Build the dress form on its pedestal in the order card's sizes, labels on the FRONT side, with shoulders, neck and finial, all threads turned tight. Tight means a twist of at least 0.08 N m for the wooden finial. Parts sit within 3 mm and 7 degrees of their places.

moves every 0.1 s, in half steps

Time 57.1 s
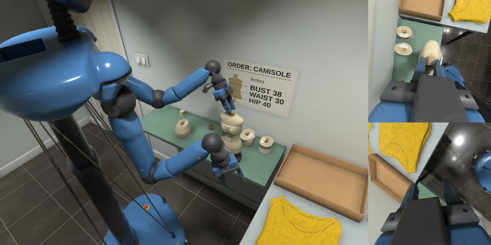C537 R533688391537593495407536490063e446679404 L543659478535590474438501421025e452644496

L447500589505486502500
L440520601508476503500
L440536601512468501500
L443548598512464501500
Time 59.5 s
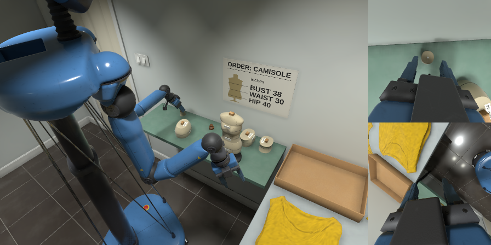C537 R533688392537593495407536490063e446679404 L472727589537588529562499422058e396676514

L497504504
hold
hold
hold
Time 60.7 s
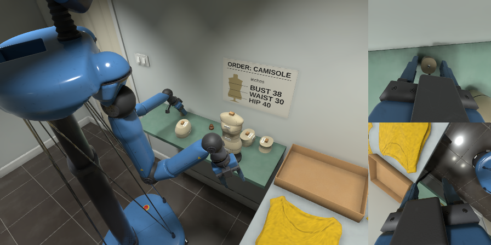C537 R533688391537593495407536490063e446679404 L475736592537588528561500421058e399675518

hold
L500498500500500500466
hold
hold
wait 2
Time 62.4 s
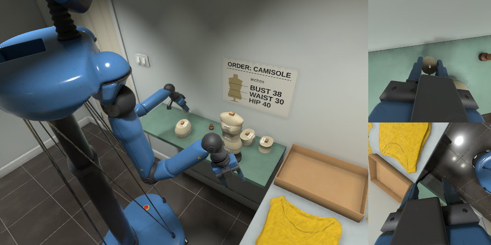C537 R533688391537593495407536490063e446679404 L483720579539588526554500416036e399676513

L551432415500530500500
L551430415497532499500
L551430415497534499500
L551430415500534500500
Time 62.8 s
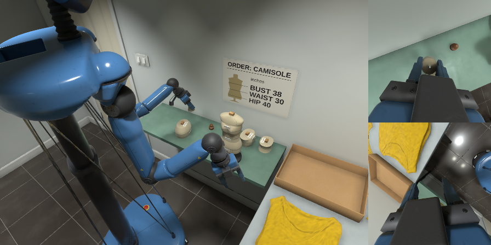C537 R533688392537593495407536490063e446679404 L495704560544588516533500406036e403675511

L549430416500534500500
L550430413498534501500
L548430414498532501500
L548430414499532498500
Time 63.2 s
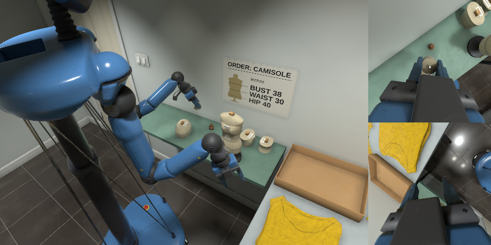C537 R533688391537593495407536490063e446679404 L506689542547588504509500400036e412672511

L549430416499532498500
L549430416500534500500
L546430415498534501500
L546432415498532501500
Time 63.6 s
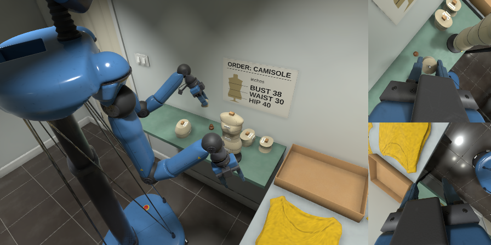C537 R533688391537593495407536490063e446679404 L517674523546588492484500401036e425666510

L548432414500532500500
L547432412500532500500
L546434411500532500500
L548440410499532498500
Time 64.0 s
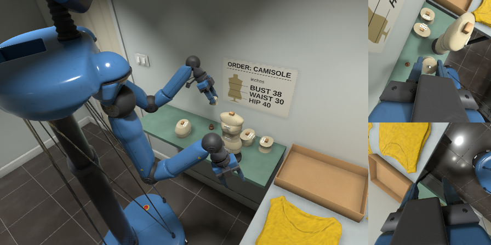C537 R533688391537593495407536490063e446679404 L527659504543589482460500408036e440656506

L550448409499532498500
L550458409500530500500
L544476416500522500500
L539494428499512498500
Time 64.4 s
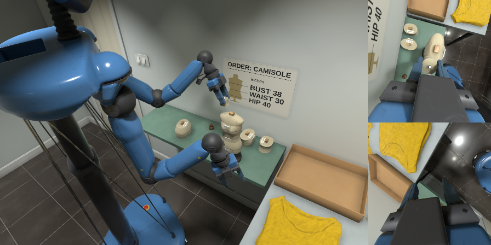C537 R533688391537593495407536490063e446679404 L539650484538589473442500419036e451645499

L530506449499506498500
L520512465499504498500
L512514480
L508516489
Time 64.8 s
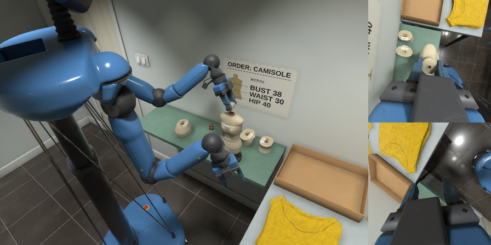C537 R533688391537593495407536490063e446679404 L544652476537588471439500421036e453642495

L503514494
L501512497
hold
L498502501
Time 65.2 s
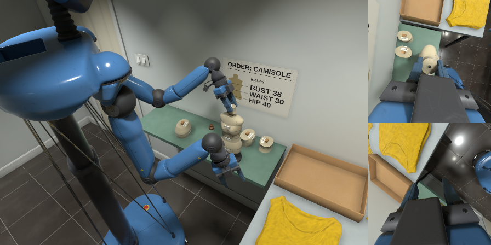C537 R533688391537593495407536490063e446679404 L545655475538588471439500421036e453642494

hold
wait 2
L500502500
L502506499499502503500
L503508501
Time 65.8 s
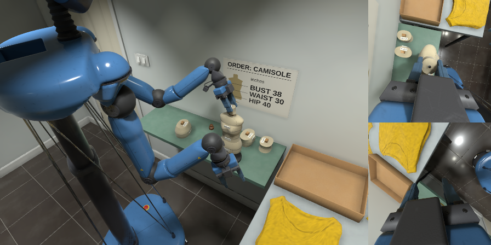C537 R533688391537593495407536490063e446679404 L545656475537588471438499421036e453642495

L501506502
L498508501
L497508499
L500510500
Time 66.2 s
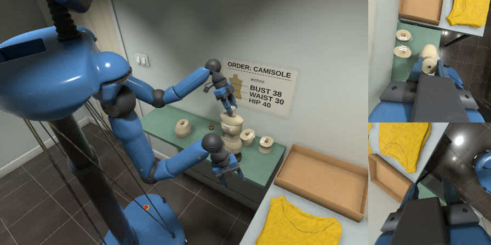C537 R533688391537593495407536490063e446679404 L545658475536588470438499422036e453643495

L500510500
L498510501
L498508501
L500506500
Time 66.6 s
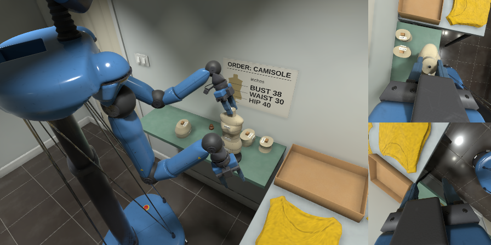C537 R533688391537593495407536490063e446679404 L545660475536588470438499422036e452644495

hold
hold
hold
L500502500500500500511
hold
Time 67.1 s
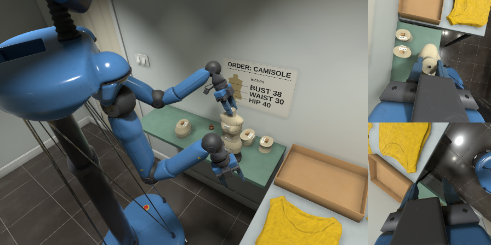C537 R533688391537593495407536490063e446679404 L545660475537588471438500421036e452644495

L500500500
hold
hold
L497498499
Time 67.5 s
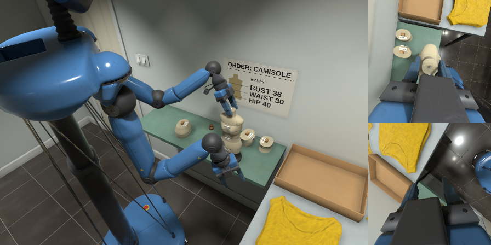C537 R533688391537593495407536490063e446679404 L545660475537588471438499421047e452644495

hold
hold
L498476505500500500508
L494458519
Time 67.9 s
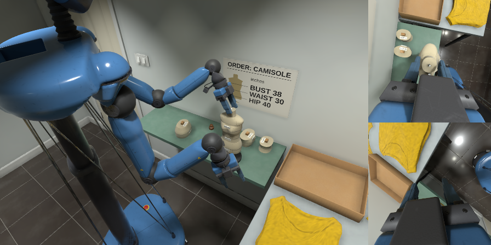C537 R533688391537593495407536490063e446679404 L544656476537588471438500422047e452643495

L482462552503494501500
L470480585505488502500
L464496604512480501500
L463508612516470501500
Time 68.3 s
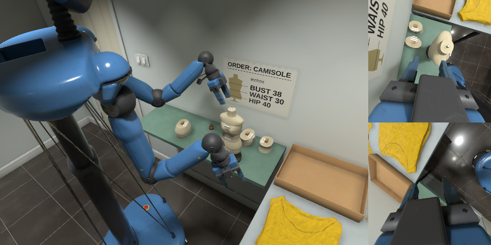C537 R533688392537593495407536490063e446679404 L538653495539590481448504415055e450646501

L467530605516464501500
L469552597513464500500
L474570584511464499500
L477582573508464498500
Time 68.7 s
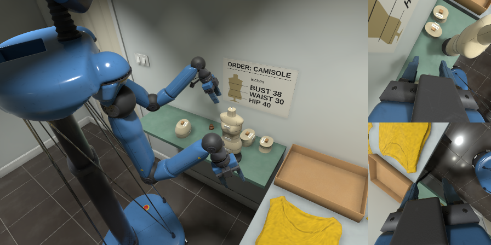C537 R533688391537593495407536490063e446679404 L531665515542591500473512405055e441655505

L479592563502464499500
L479596556496466500500
L481600546491468500500
L484602542488468499500
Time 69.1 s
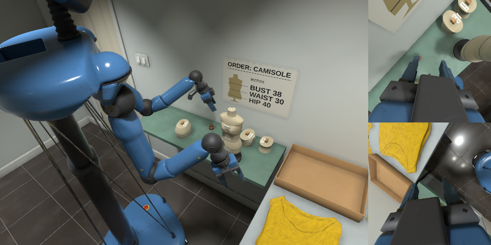C537 R533688392537593495407536490063e446679404 L526687526541591507498508400055e431663507

L485602540488468499500
L485602540488468499500
L485600540493468499500
L483600541496470497500
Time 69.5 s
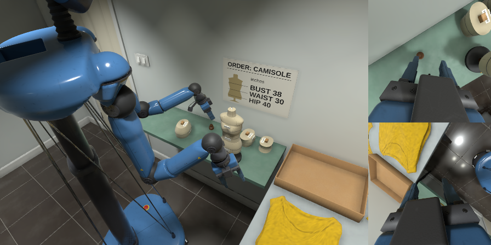C537 R533688391537593495407536490063e446679404 L523710535540591510523501403055e424667509

L486596539498474496500
L486588534499480498500
L491568525502488499500
L494544514502496499500
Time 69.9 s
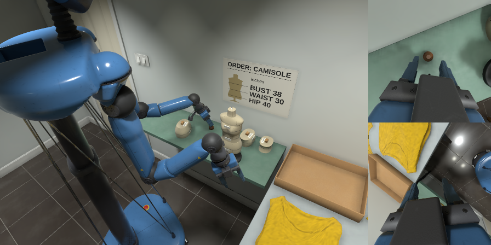C537 R533688392537593495407536490063e446679404 L520728542539591515535500406055e421668510

L498522505
hold
L500498500
hold
hold
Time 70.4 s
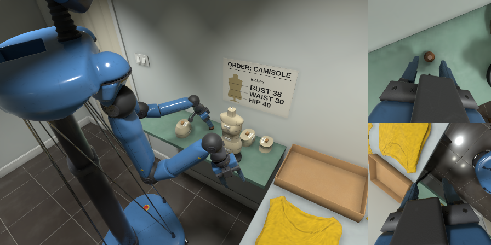C537 R533688391537593495407536490063e446679404 L520729542539591515535500406055e421668510

hold
L508514503
L516530505
L517534507
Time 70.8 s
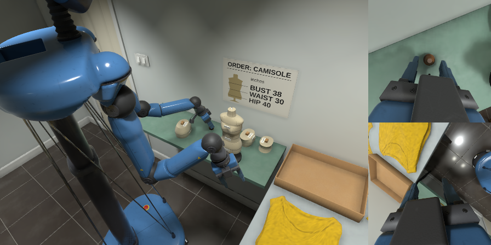C537 R533688391537593495407536490063e446679404 L522734543539591515535500406055e423667511

L514532506
L511524503499500498500
L506516503
L503508501
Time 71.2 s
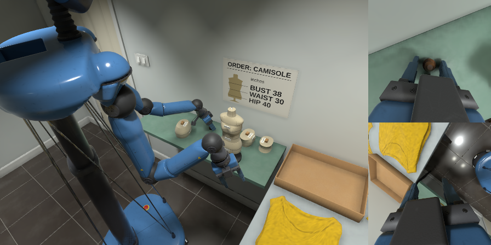C537 R533688392537593495407536490063e446679404 L525739544540591514535500406055e427664512

hold
hold
L500500500500500500465
hold
hold
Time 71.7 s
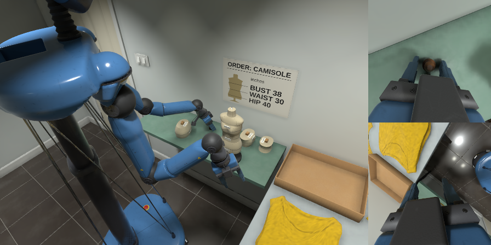C537 R533688391537593495407536490063e446679404 L525739544540591514535500406048e428664512

hold
hold
hold
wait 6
R502492521502488499500 L502474495
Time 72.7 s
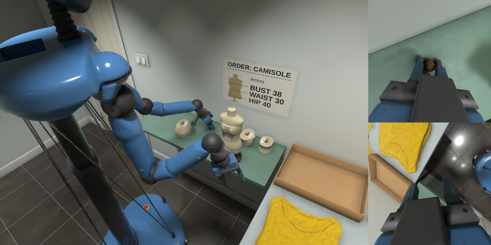C537 R533688391537593495407536490063e446679404 L525739544540591514535500406032e428664512

R504484543504476500500 L505446488
R504482547504464498500 L509424473
R505484545505452497500 L512410458500502500500
R504486543506446495500 L513402448497504499500
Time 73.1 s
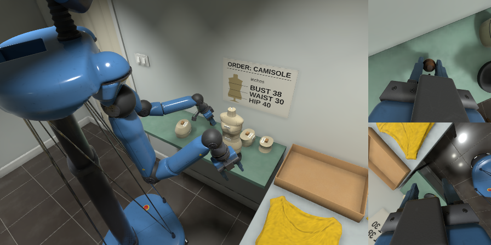C537 R534684401538592507414538467063e448678404 L527723538540590514534500406032e426666510

R504486538504444491500 L514400445497504499500
R503486537503444489500 L516400444495506498500
R502486539501446488500 L518400443495506498500
R502486539499448485500 L518400443495506498500
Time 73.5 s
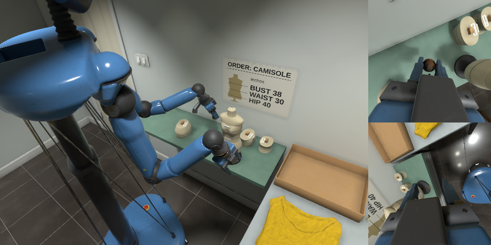C537 R534682410538589525438545435063e450678404 L530701526542590510531496405032e428665506

R504486538497448481500 L516398444495506498500
R504486538496448479500 L517398446495506498500
R504484538496448479500 L516400444496506500500
R503484537497450477500 L516400444498506501500
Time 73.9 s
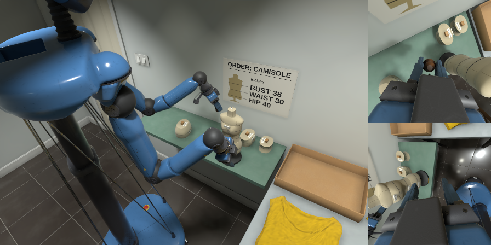C537 R535678419538584538475549416063e451678404 L534679514543590505526493404032e436660503

R503486537499450476500 L517402442501504502500
R501486538500452475500 L518406439503504501500
R503484537501454472500 L519410436505504502500
R501484538504454469500 L519418429505502502500
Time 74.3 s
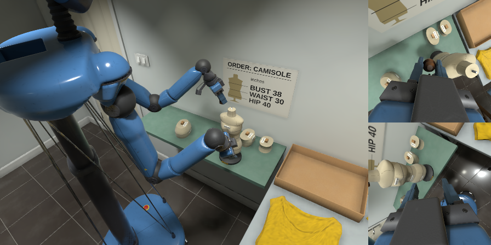C537 R536675427537577552517549415063e451678404 L538658501543590505523495403032e447650497

R504484538509456466500 L520432422505502502500
R503482537514458466500 L519458425505502502500
R502482535515460463500 L519480432503502501500
R502482535516464462500 L515496447503502501500
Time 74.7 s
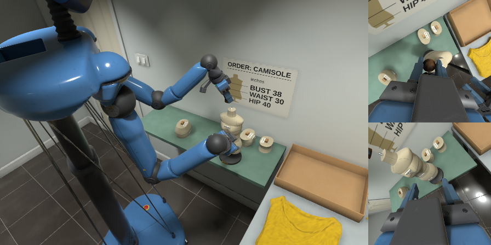C537 R536671435535561571556546431063e449678404 L543648484541591508522499402032e453641488

R501482536520468460500 L511500460
R501480536521470458500 L508502471
R501480533520474456500 L505504479
R503480532522478455500 L503504485
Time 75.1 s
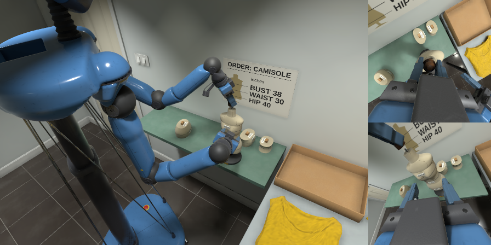C537 R537667443533538586582533454063e446679404 L545649478541591509522500402032e454639484

R500480531523480454500 L503506492
R501482529523484457500 L501504497
R502482526521488462500
R500484522517492471500
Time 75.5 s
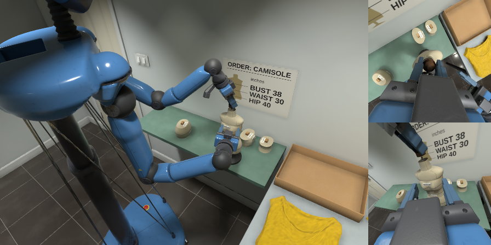C537 R537663449529512595595511469063e444679405 L545650476541591509522500402032e454639484

R499488521512496480500
R501490520508498485500
R500490518506498490500
R499492516505498493500
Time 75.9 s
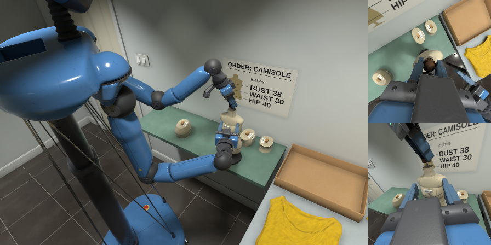C537 R537661454528501596596501472063e444679405 L545650476541591509522500402032e454639484

R500494513
hold
hold
hold
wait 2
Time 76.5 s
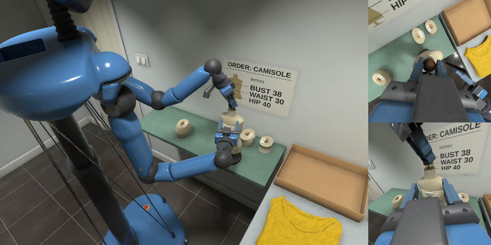C537 R537660455527500596596500473063e444679405 L545650476541591509522500402032e454639484

R498498501
hold
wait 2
R508500523
R516500548
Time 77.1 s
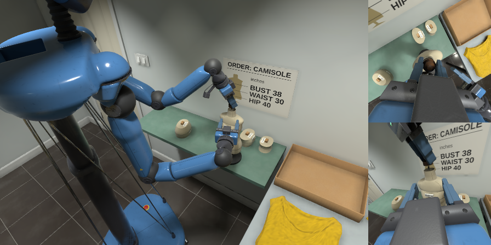C537 R538660459527500596596500473063e444679405 L545650476541591509522500402032e454639484

R522500568 L500500500
R524500577
R522500568
R515500551
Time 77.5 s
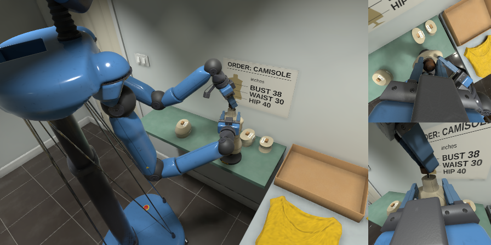C537 R543660474527500596596500473063e449678407 L545650476541591509522500402032e454639484

R509500534
R505498522
R503498510
hold
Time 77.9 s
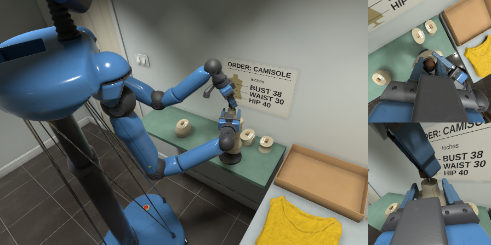C537 R544660478527500596596500473063e451678408 L545650476541591509522500402032e454639484

R500500500
R500500500500500500467
hold
hold
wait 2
